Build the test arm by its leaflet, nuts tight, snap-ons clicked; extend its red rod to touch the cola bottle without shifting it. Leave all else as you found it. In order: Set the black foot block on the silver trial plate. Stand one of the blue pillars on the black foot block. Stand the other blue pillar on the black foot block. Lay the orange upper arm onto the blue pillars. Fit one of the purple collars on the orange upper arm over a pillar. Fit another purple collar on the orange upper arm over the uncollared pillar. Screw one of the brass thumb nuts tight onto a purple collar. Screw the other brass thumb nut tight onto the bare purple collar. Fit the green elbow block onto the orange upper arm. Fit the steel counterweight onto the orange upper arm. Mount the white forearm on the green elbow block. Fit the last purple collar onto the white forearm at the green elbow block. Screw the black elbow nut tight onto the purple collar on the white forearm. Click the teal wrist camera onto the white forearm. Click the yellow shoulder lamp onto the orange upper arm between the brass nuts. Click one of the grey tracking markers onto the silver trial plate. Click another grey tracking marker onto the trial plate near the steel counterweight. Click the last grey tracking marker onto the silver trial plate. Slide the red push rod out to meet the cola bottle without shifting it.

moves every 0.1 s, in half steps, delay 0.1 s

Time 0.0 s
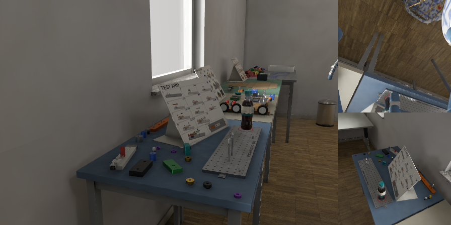C514 R718544603500600501459501409142t500418647i571541647m429541647e754462533

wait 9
R500498500
R500486500t500506500i495497500m505497500
R500474500t500512500i490494500m510494500
R500480500t500511500i490494500m510494500
Rt500509499i491495499m509495499
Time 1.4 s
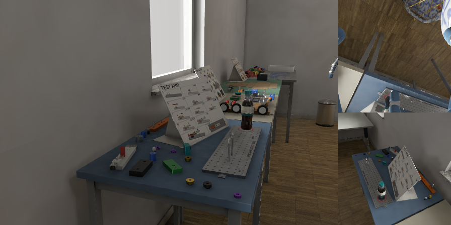C514 R718540603500600501459501409130t500427647i563537647m437537647e755462533

Rt500506500i491495500m509495500
Rt500505500i490495500m510495500
Rt500506500i490494500m510494500
Rt500507500i490494500m510494500
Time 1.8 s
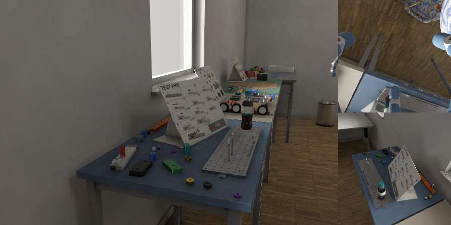C514 R718540603500600501459501409111t500434647i554531647m446531647e755462533

R500496500t500508500i496498500m504498500
R500486500t500508500i496498500m504498500e500486500
R500470500t500508500e500468500
R500456500t500502500i491495499m509495499e500458500
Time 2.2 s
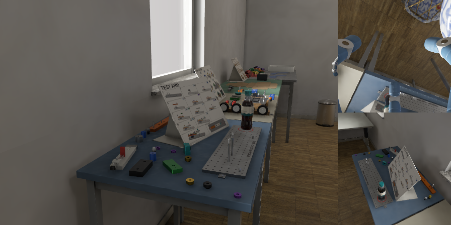C514 R718538603500600501459501409091t500445647i545527647m455527647e755458533

R500448500t500497500i499499500m501499500e502458499
R500450500t500502500e502460499
R500458500e500460500
R500462500e498460501
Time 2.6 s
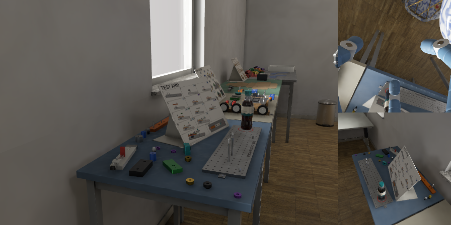C514 R718528603500600501459501409086t500445647i542524647m458524647e755452532

R500472500e496460501
R500486500e496472501
hold
hold
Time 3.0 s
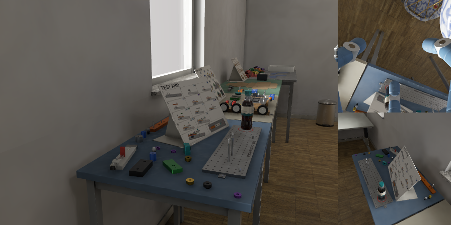C514 R718522603500600501459501409085t500449647i544525647m456525647e755443533

hold
hold
hold
R492500503500498500500
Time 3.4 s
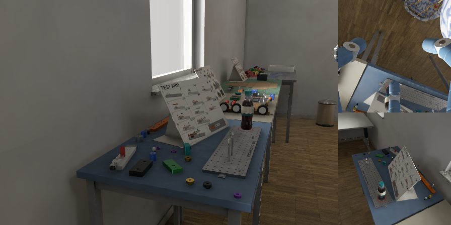C514 R718522603500600501459501409085t500449647i544525647m456525647e755444533

R473500508503490497500
R443500512506480493500
R409504514508468493500
R374510512510458492500
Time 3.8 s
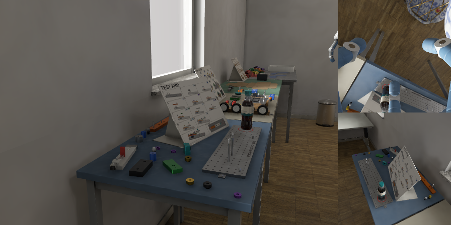C514 R709522606503600504470505405085t500449647i544525647m456525647e751443535

R342520500510448492500
R313536479510438492500
R292554450508430493500
R283574413504426494500
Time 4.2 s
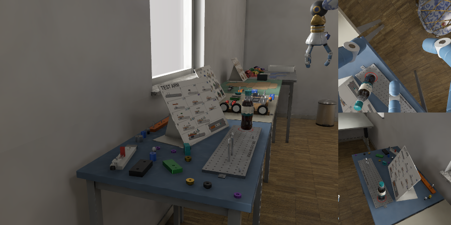C514 R673528604507599513512512401085t500449647i544525647m456525647e730444542

R284592376499424498500
R300606343496422499500e372560476
R329616318492426501500e381568460
R362620303488432502500e399572456
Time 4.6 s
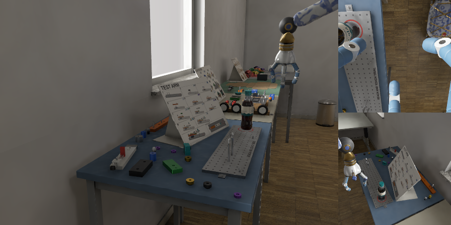C514 R623552569503599513569507428085t500449647i544525647m456525647e693460540

R397616306486440503500e417572454
R430604319486448503500e434566454
R456588344485458501500e451556458
R477568379488470502500
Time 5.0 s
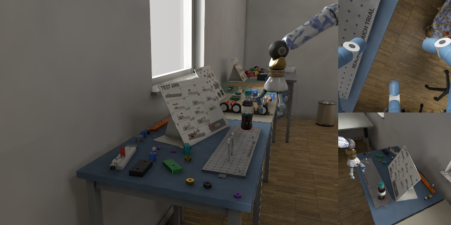C514 R607573534501600505590501457085t500449647i544525647m456525647e679472532

R489544419491480503500
R496520459494490502500
R498506488
hold
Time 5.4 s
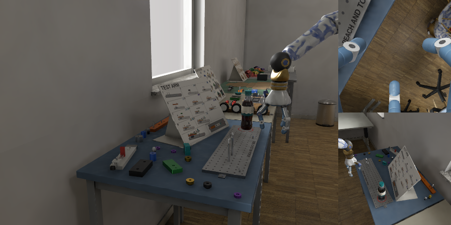C514 R604581519500600501595500469085t500449647i544525647m456525647e674479527

hold
hold
hold
R480494499
R460488495
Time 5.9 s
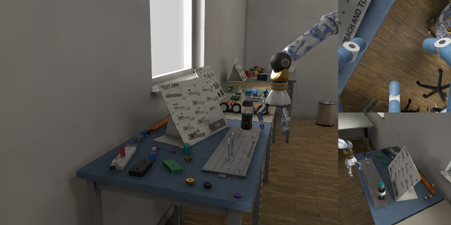C514 R603581519500600500595500469085t500449647i544525647m456525647e673480527

R451486494
R452486496
R461488497
R473492497
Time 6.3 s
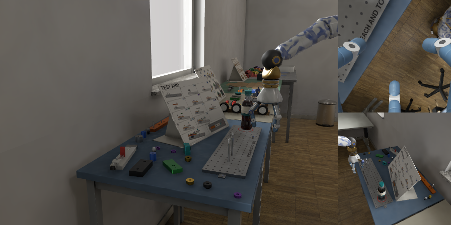C514 R594578518500600500595500468085t500449647i544525647m456525647e669487526

R487496498
hold
R500500500
hold
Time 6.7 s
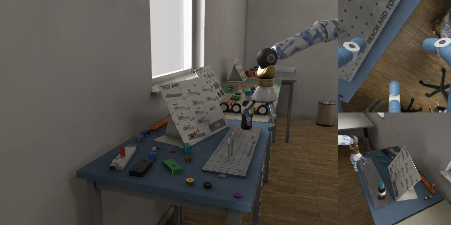C514 R591577518500600500595500468085t500449647i544525647m456525647e667491526

hold
B502502500
B507505500
B511508501
B515511501
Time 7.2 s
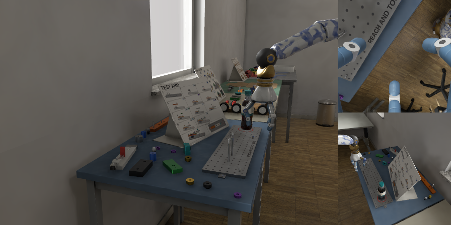C514 R589577517500600500595500468085t500449647i544525647m456525647e666490526

B520514501
B524518501
B528521501
B531523501
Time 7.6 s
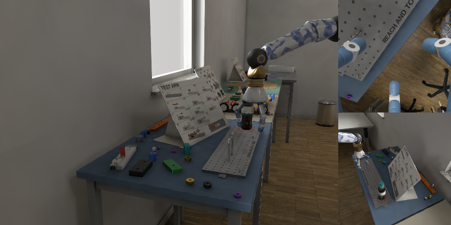C514 R577577514500600500595500469085t500449647i544525647m456525647e652490522

B534525502
B537527502
B540529502
B541530502
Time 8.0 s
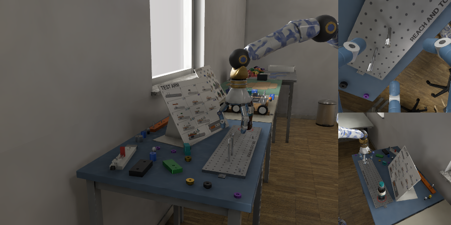C514 R558577509500600500595500469085t500449647i544525647m456525647e632490517

B542531502
B543532502
B543532502
B543531502
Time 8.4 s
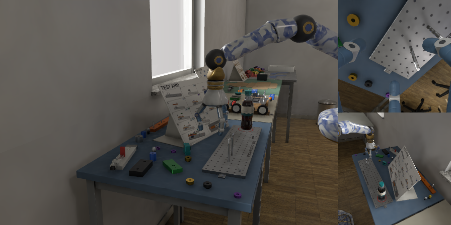C514 R538577504500600500595500470085t500449647i544525647m456525647e615490513

B543531502
B541530502
B539529502
B537527502
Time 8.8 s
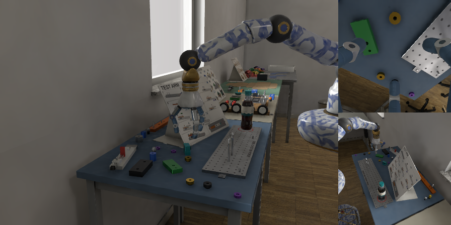C514 R516578497500600500595500470085t500449647i544525647m456525647e593490507

B534525501
B531523501
B528521501
B524518501
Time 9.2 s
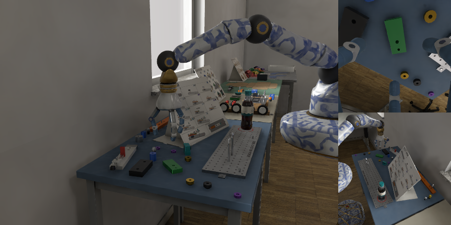C514 R497577492500600500596500471085t500449647i544525647m456525647e574491502

B520515501
B516511501
B511508501
B507505501
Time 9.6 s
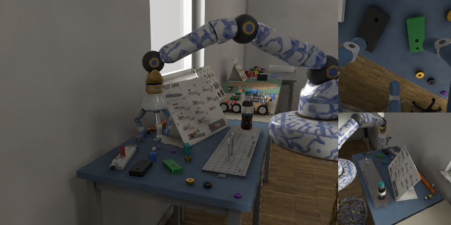C514 R486578489500600500596500471085t500449647i544525647m456525647e563491499

hold
hold
hold
hold
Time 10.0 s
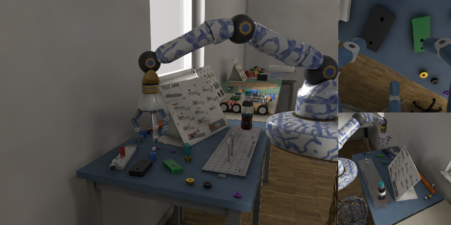C514 R485577488500600500596500471085t500449647i544525647m456525647e561491499

R489524497
R477546495
R470558493
R472558492501500502500
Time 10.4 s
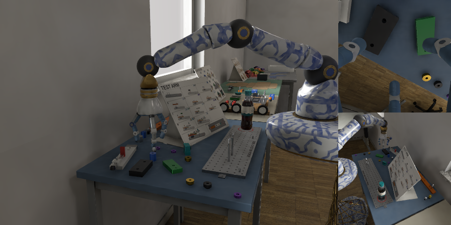C514 R482582488500600500596500471085t500449647i544525647m456525647e559496498

R479548494
R484532497
R491516499
hold
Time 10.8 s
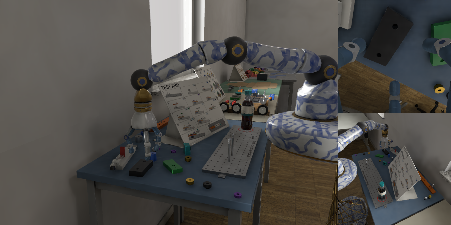C514 R477593486500600500596500471085t500449647i544525647m456525647e555509497

hold
hold
hold
R498526501
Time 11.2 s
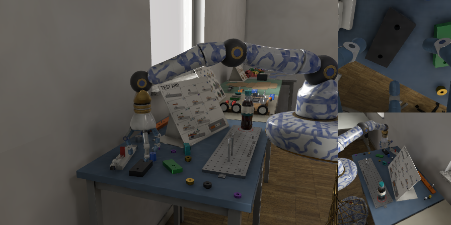C514 R477593486499600500596501471085t500449647i544525647m456525647e555510497

R498550501
R498556501
R500546500
R500532500
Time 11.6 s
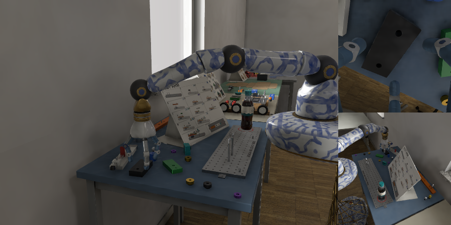C514 R476603487500600500596500471085t500449647i544525647m456525647e553518497

R500520500
R500512500
hold
hold
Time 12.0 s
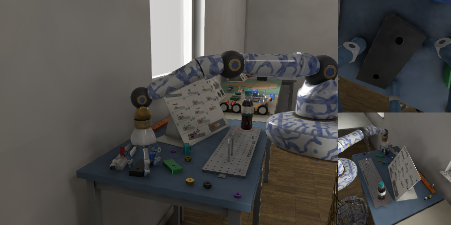C514 R476607487500600500596501471085t500449647i544525647m456525647e553520497

hold
Rt500505500i496498500m504498500
hold
Rt500505500i496498500m504498500
Rt500505500i496497500m504497500
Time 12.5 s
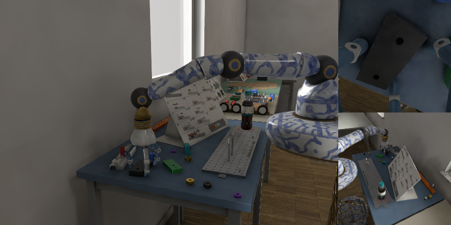C514 R476607486499600500596501471079t500452647i541524647m459524647e553520497

Rt500505500i496497500m504497500
Rt500505500i496497500m504497500
Rt500499500i495498500m505498500
Ri499500500m505498500
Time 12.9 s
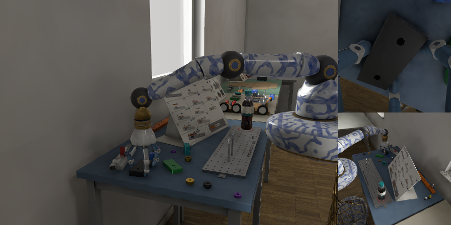C514 R476607486499600500596501471069t500457647i537521647m463521647e553520497

Rm505497500
Rm505497500
Rt500503499i496498499m503498499
Rt500510498i488493497m510494497
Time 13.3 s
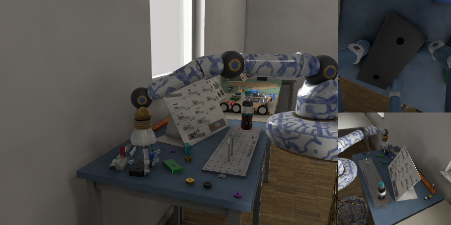C514 R476607486499600500596501471067t500455647i536521647m467519647e553520497

Rt500516497i481489495m516490494
Rt500517496i482488494m518488493
Rt500520496i486488495m515487494
Rt500521495i493489497m509487496
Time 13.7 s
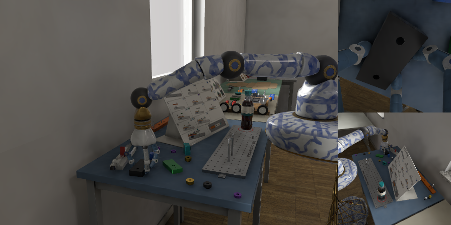C514 R476607486499600500596501471050t500457646i522518644m479518644e553520497

Rt500519496i497489498m504487497
Ri499488498m502486497
Ri499487498m502485497
R507488502500508500500m501484497
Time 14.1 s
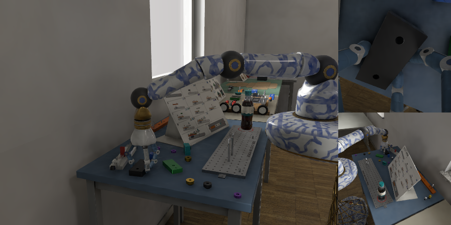C514 R476607486499600500596501471048t500457647i521517644m481517644e553520497

R518470504500522500500
R539456508500548500500i492491495m508490495
R561454511500576500500
R577458515500594500500e540386482
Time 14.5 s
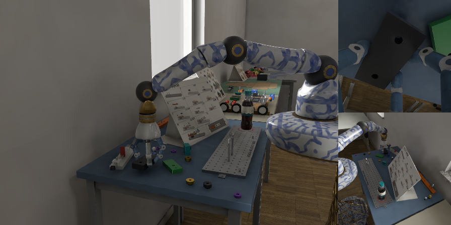C514 R482601487499600500584501446047t500456647i520517644m481516644e555508497

R583458517500600500500e549396475
R588456517500602500500e554406478
R593454520499600498500e558412479
R599454520499598498500e565418479
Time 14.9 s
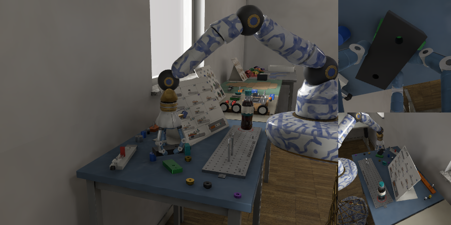C514 R504591491498600500516500401047t500456647i519517643m481517643e569479492

R606454520499598496500e571422480
R610454520499598496500
R610454520499596496500
R604460522501596496500
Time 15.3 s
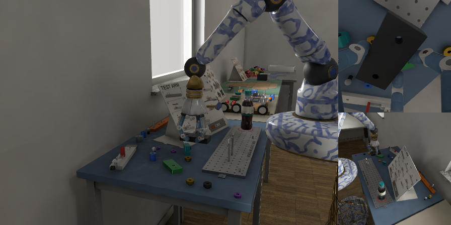C514 R527582495498600499445498416047t500456647i519517643m481517643e586462489

R597466525501598496500
R585474527501600496500
R570484527501600497500e547476491
R556496528501600497500e532488487
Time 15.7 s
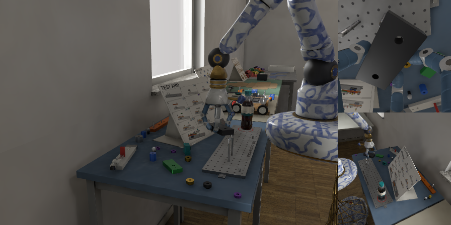C514 R545576500499600499405499468047t500456647i519517643m481517643e598455489

R546504529499598496500e517496488
R532512525499580498500e503502489
R518518515501548497500
R508518506501522497500
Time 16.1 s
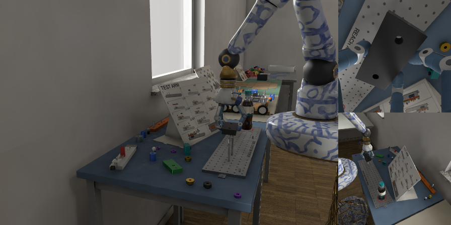C514 R553578506499600498405500532047t500456647i519517643m481517643e602453487

hold
R501500502
hold
hold
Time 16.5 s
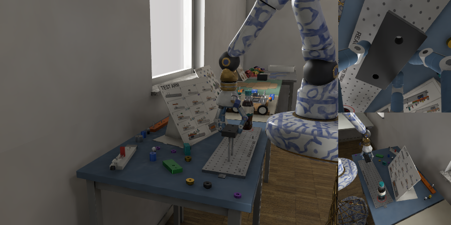C514 R554580506500600499407501537047t500456647i519517643m481517643e600454486

R500500500
R500504500501500496500
R500506500
R500508500
R503506501
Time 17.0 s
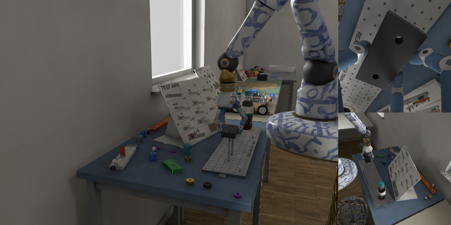C514 R554581506502600499407503537047t500456647i519517643m481517643e599455485

R503504501
R500506500
R500508500
R500508500
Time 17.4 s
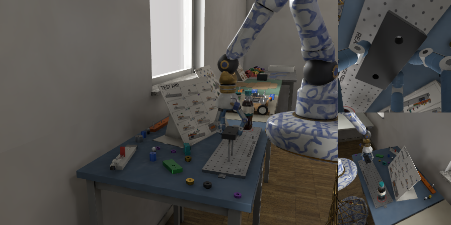C514 R554583506502600499407503537046t500456647i519517643m482517643e598456485

R500506500
hold
hold
hold
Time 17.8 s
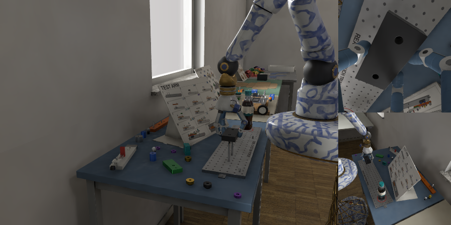C514 R554584506502600499407503537046t500456647i519517643m482517643e597456485

R500528500
R500556500
R499568503
R501568502
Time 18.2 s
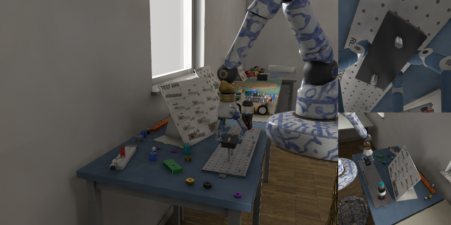C514 R554592506503600499407503537046t500456647i519517643m482517643e591460485

R501556502
R500540500
R500526500
R500516500
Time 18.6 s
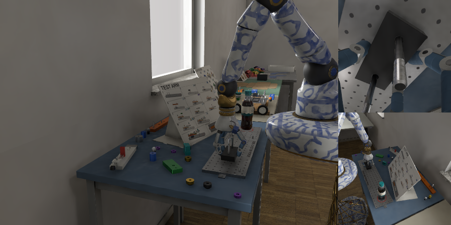C514 R554604506502600499407503537046t500456647i519517643m482517643e580468488

R498508501
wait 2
Rt500515497i495494498m505493498
Rt500505499i499498499m502497499
Rt500499500i501500500m499500500
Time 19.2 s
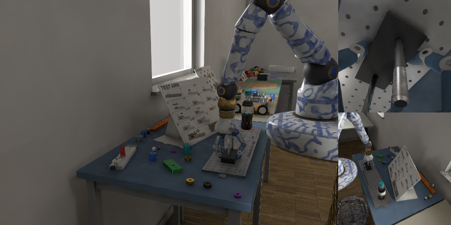C514 R554606506502600499407503537046t500456647i518517643m482517643e579468489

Rt500499500i501500500m499500500
Rt500499500i502501500m498501500
Rt500499500i503501500m498501500
Rt500495500i509503501m492503501
Rt500491500i517506503m482506503
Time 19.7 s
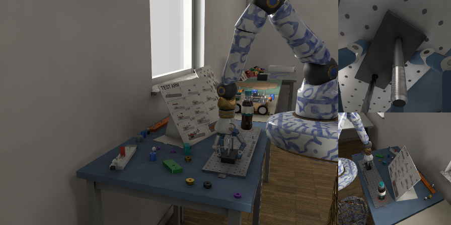C514 R554606506502600499407503537051t500453647i520518643m480518643e579468489

Rt500494500i517505503m482506503
Rt500499500m486504502
Rt500503500i507501501
Rt500505500m495500501
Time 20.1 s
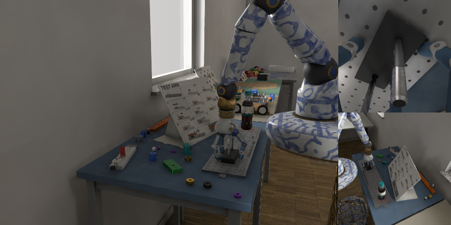C514 R554606506502600499407502537078t500446647i537523646m463523646e579468489

R500496500t500505499m496500500
R500488500i503501501
R500480500t500502500m499500500
R500476500i501500500m501500500
